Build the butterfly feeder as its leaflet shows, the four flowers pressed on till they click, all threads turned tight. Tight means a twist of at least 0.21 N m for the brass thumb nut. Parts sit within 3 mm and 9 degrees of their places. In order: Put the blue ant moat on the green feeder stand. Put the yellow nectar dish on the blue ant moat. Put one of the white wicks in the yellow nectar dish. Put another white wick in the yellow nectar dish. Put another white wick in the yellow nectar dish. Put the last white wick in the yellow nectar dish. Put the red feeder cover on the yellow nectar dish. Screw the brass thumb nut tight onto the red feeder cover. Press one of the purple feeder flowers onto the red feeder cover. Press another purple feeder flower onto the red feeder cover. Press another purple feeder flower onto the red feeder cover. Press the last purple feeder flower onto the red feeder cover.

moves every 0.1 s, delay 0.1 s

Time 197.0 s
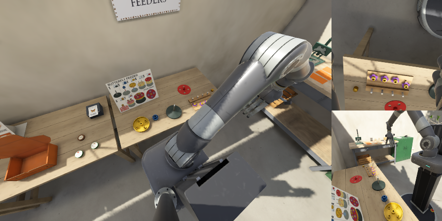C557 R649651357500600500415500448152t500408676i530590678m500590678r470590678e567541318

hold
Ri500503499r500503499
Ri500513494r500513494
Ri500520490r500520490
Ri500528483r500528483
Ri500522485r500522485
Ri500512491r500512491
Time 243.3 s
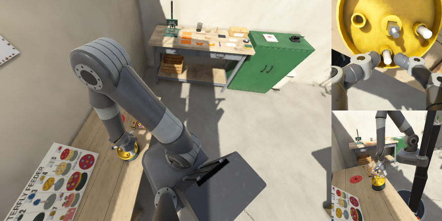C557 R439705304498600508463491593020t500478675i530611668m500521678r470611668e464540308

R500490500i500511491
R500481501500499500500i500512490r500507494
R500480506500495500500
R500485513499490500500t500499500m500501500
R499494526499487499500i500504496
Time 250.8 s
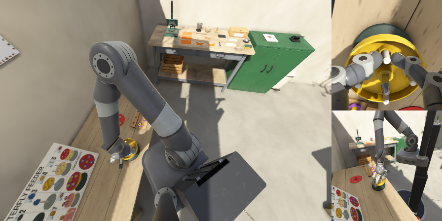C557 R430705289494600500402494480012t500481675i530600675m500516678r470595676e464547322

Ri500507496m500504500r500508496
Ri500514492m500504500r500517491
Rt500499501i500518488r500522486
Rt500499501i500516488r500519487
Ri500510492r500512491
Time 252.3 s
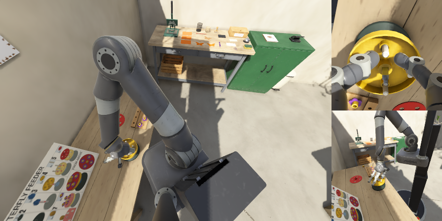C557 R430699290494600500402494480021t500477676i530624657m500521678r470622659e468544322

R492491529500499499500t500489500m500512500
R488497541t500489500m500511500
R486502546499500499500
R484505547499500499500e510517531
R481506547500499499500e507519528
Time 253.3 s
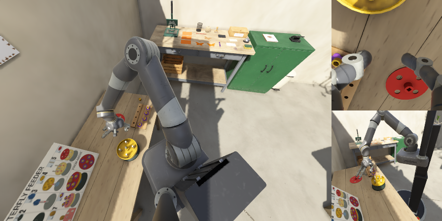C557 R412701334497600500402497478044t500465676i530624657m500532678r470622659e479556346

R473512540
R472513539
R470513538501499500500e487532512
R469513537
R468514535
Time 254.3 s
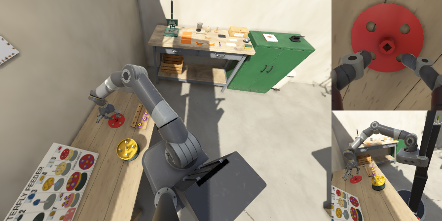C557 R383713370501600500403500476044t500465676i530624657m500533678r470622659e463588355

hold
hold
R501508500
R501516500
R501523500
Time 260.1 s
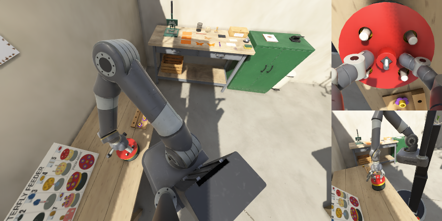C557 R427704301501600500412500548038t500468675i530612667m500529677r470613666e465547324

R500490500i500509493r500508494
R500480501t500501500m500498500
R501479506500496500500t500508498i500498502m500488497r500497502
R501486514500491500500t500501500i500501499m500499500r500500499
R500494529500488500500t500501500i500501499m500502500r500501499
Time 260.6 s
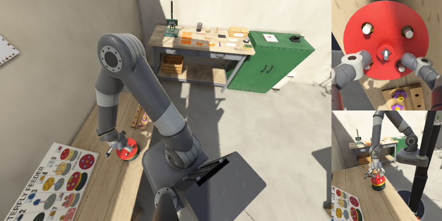C557 R427697302500600501411500546041t500466676i530624658m500530678r470623658e471543324

R500501542500487500500t500498500
R502505548499487500500t500499500
R502507550500487500500e519514531
R501507551500486500500e518516529
R501508551500486500500e516515526
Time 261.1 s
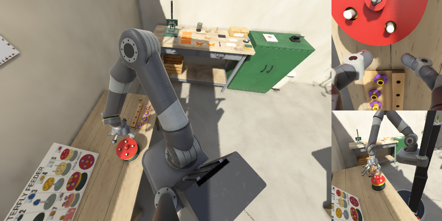C557 R428698324500600500403500522042t500467676i530625657m500532678r470625657e482547337

R502509551501486500500e515516524
R502509551501486500500
R501508550501486500500
R501508550501486500500
R501509550500486500500
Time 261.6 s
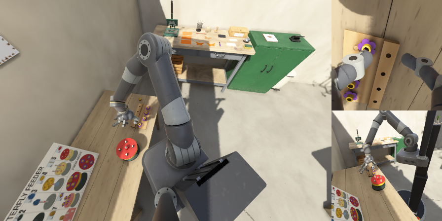C557 R428702353500600500400500495042t500467676i530625657m500532678r470624657e490556351

R501509551500487501500
R502509551501487501500
R502508550501486500500
R501508550501486500500e509526517
R501509551501486500500
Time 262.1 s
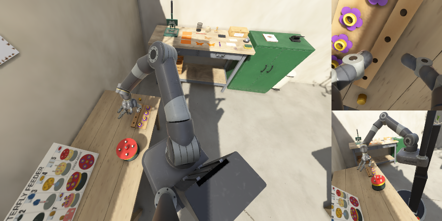C557 R429707381500600499405500468042t500467676i530625657m500532678r470624657e497569362

R501509551501486500500
R501509550501486500500
R501509549501486501500
R502508550501486501500
R502508550501487500500
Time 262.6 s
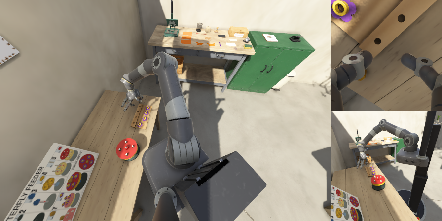C557 R430712409500600499417500444042t500467676i530625657m500532678r470624657e499585370

R500508547501486500500
R500506538501486500500
R501504526501487500500
R500501513501492500500
R500500504
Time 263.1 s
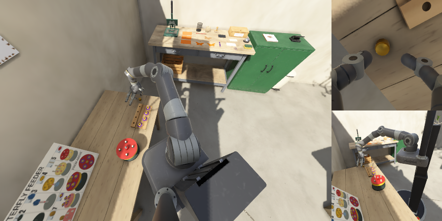C557 R430716432500600499435499424042t500467676i530625657m500532678r470624657e494601372

hold
hold
R500507500
R500515500
R500521500e500517502
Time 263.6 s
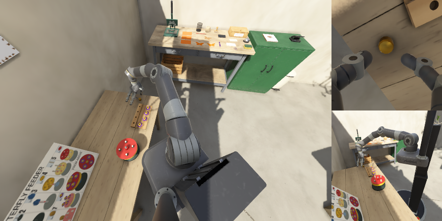C557 R430717433500600500437500423042t500467676i530625657m500532678r470624657e493602373

R501523500t500504500m500497500
R501520500t500511500m500489500
R500515500t500511500
R500508500t500501500m500499500
Rt500504499i500497502m500493498r500497502
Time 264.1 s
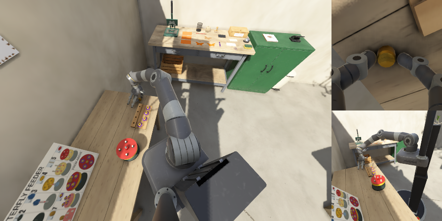C557 R431728433500600499437500423027t500474676i530625657m500524678r470624657e492611373

Rt500511495i500494505m500481492r500493506
Rt500520492i500493506m500470487r500493506
R499498499t500520492i500492506r500492506
R499490497500498501500t500520493i500492506m500471488r500492506
R500480493501495501500i500492506r500492506
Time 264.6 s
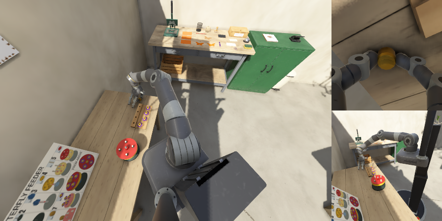C557 R431728433500600500437500423022t500476675i530617663m500521676r470617663e492611373

R500475479500492500500i500492505r500492505
R500473465500489499500i500492505m500470487r500492505
R499473456500487500500i500492505r500492505
R499474452499487500500i500492505r500492505e515461493
R499477451499487500500i500492504e512466492
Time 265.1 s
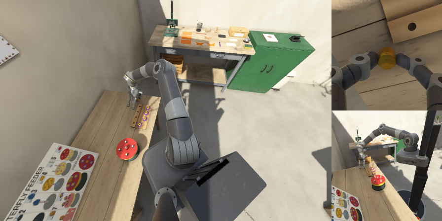C557 R430715419500600501451501413022t500477675i530605671m500522677r470605671e499592372

R498478451499487500500e509468490
R498479449499487499500e506470489
R499480449499488499500i500497501
R499481449499488500500
R498482449499487500500
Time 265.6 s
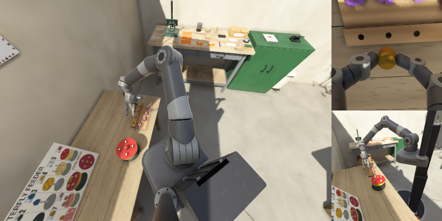C557 R430704391500600501474501403022t500477675i530597675m500522677r470599675e504573366

R498483448499487499500
R498484448499487499500e499481488
R498486448499487500500
R499488448499487500500
R498489447499487500500
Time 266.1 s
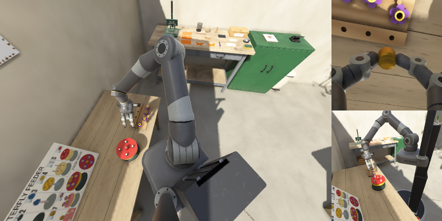C557 R429695362500600501499501400022t500477675i530595676m500522677r470599675e503560358

R498490447499488499500
R498493447499488499500e489490489
R498495446499487500500e487493490
R499497446499487500500e483494489
R499500446499487500500e479496489
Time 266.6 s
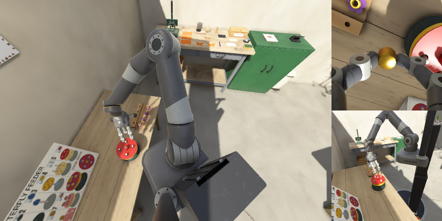C557 R428690332500600501523501403022t500477675i530595676m500522677r470599675e497552350

R498503447499487500500e475501490
R498505450500487500500e473503491
R499506460500487500500e477504493
R500505471499488500500e483504495
R500502485499493500500
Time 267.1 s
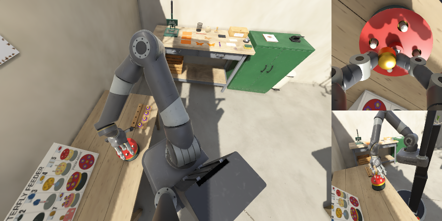C557 R428692305500600501547501412022t500477675i530595676m500522677r470599675e484552344

hold
hold
hold
R500507501498500500500
R500513501498500499500
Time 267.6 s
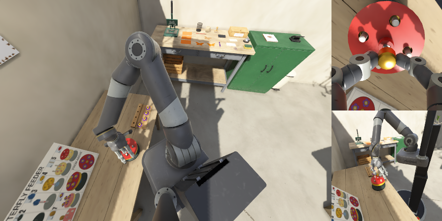C557 R428693301500600501553501415022t500477675i530595676m500522677r470599675e481552343

R500513502
R500510500499504500500
R500506499500521500500e490489483
R501502499500539500500e484472461
R500502499500548500500e482470452
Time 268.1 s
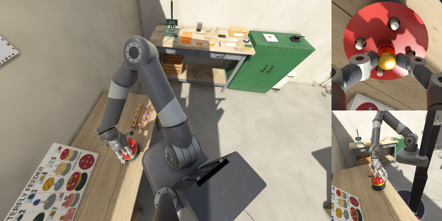C557 R427698301500600498540498408022t500477675i530595676m500522677r470599675e477554342

R500502500500551500500e484476455
R500502500500551500500
R500502500500551500500
R500502500499552500500
R499502500500552500500
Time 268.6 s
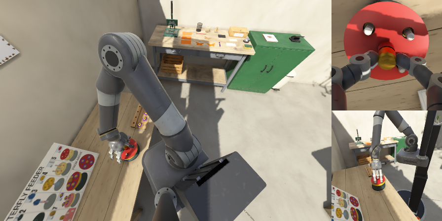C557 R428698301499600499448498415022t500477675i530595676m500522677r470599675e471542322

R499502500500553500500
R500502500500554500500
R500502500500554500500
R499502500500553500500
R500502500500553500500
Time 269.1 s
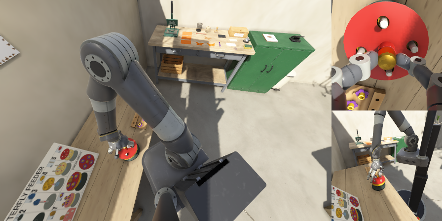C557 R427698301498600500400498500022t500477675i530595676m500521677r470599675e467539311

R500502500500554500500
R500502500500554500500
R500502500500554500500
R500502500500553500500
R500502500500553500500
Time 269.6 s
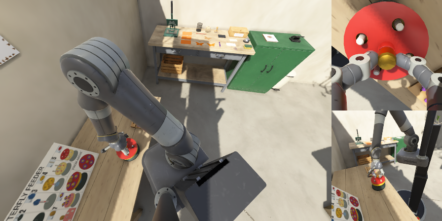C557 R427698301499600501450498586022t500477675i530595676m500522677r470599675e464537300

R500502500500554500500
R500502500500554500500
R500502500500554500500
R500502500500553500500e495502486
R500502500500553500500
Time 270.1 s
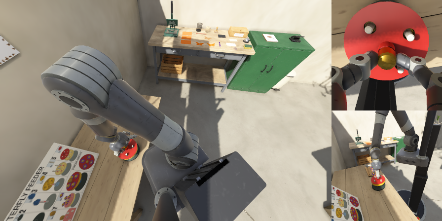C557 R427698301501600501548499587022t500477675i530595676m500521677r470599675e462537291

R500502500500554500500
R500502500500554499500e494503485
R500501500500553499500t500518493m500472488
R500502500501554500500t500509497m500486495
R500502500501554500500t500499500m500499500
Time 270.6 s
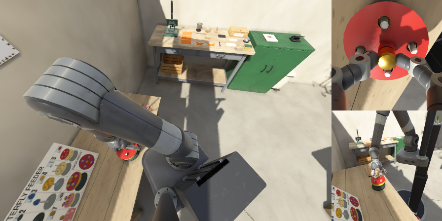C557 R427698301502600499600498504022t500477675i530595676m500522677r470599675e460538283

R500502500500539500500t500498500m500501500e496503491
R500502500500517500500t500497500m500502500
Rt500497500m500503500
hold
hold
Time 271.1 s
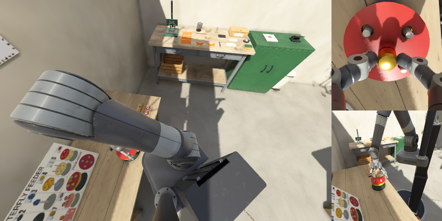C557 R427699301501600499586498449028t500474675i530595676m500525677r470599675e458539277

R500500500500486500500t500498500i500514493m500501500r500512492
R500500500500464500500t500497501i500520489m500502501r500519488
R500499500500450500500i500520488r500519487
R500499500500447500500i500515489r500514489
R501500499500447500500i500511491m500501500r500506495
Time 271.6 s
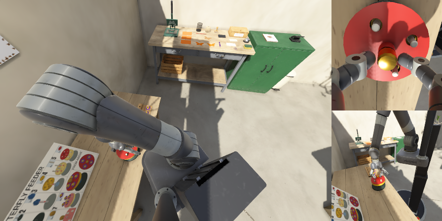C557 R427699301502600500600498495034t500471675i530613667m500527678r470616664e459538281

R501500500499447500500r500507494
R500500500499448500500i500504496
R500500500500448500500i500502498r500504496e505499519
R500500500500448500500
R500500500499448500500r500502498
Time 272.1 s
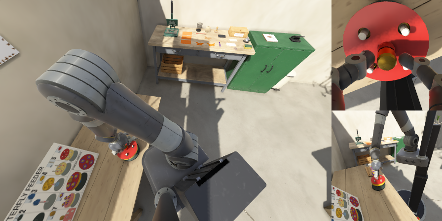C557 R428699301501600501555498584035t500470676i530624657m500528678r470623659e462537290

R500500500499448500500r500503497
R500500500500448500500
R500500500500448500500r500505496
R500500500499448500500
R500500501499448500500r500504497
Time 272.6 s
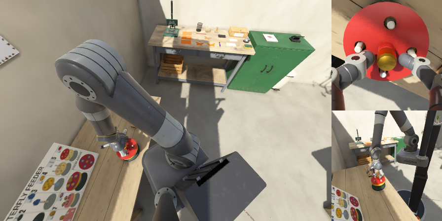C557 R427699301500600502457498590035t500470676i530624657m500528678r470622660e464538299

R501500501500448500500r500501499
R501500500500448500500
R500500499500447499500
R500500500500448499500
R500500501500448500500r500502498
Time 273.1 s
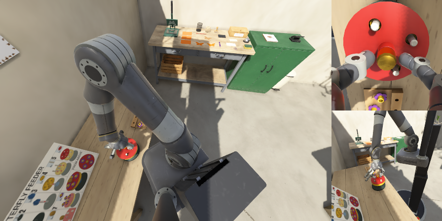C557 R427699301499600501400499508035t500470676i530624657m500528678r470623658e467539310

R500500500499448500500
R501500500500448499500
R500500501500447500500
R500500500500447500500e506508521
R500500500500449500500
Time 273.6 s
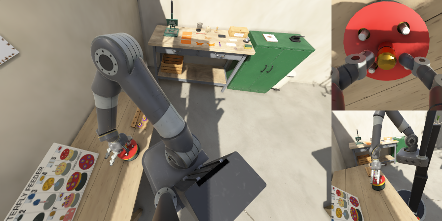C557 R428699301500600500442500419035t500470676i530624657m500528678r470623659e470542320

R500500500500449500500
R500500500500450500500t500505500m500495500r500502498
R500499500500450500500
R500500500500460500500t500505500m500495500
R500500500501481500500t500502499m500497499
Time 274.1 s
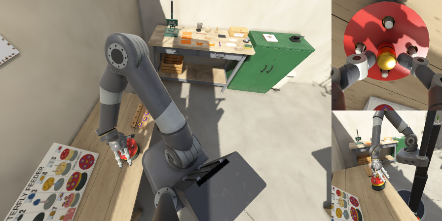C557 R428698301500600499537499407029t500473676i530624657m500525678r470622659e473546330

R500500499500505500500t500507498i500497503m500488496r500500499e497496491
R500500500500530500500t500514495i500494505m500478491r500496503e494491482
R500500500500547500500t500518493i500493506m500474489r500493505
R500500500500552500500t500516494i500492506m500476490r500494505
R500499500500553500500i500492506m500477491r500496503
